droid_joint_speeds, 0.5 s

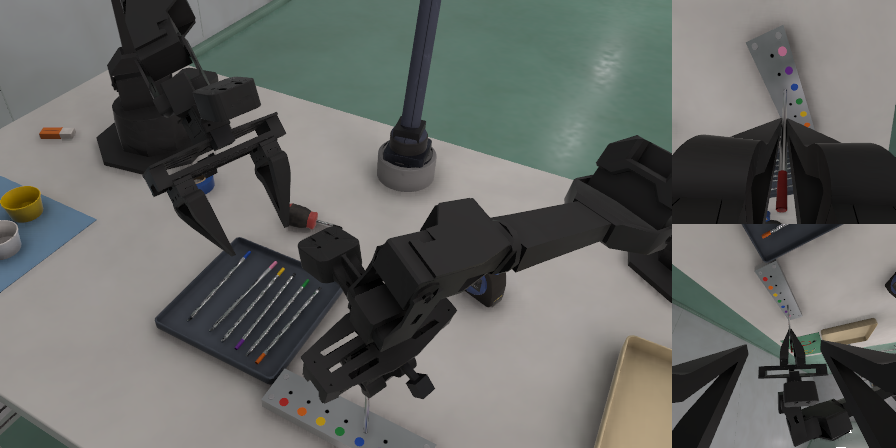R joints 44 12 88 20 39 -27, 430 -58 213, 34 61 -71, -87 50 2, 66. L joints 37 58 17 12 104 -83, 498 90 108, -12 -17 -98, 84 -55 -1, 4. Camera 841 185 637, -70 -26 -66, -35 94 0

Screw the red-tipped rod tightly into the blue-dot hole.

[0.00, 0.00, 0.00, 0.00, 0.00, 0.00, 0.00, 0.00, -0.27, 0.64, -0.04, -0.45, 0.71, 0.72]
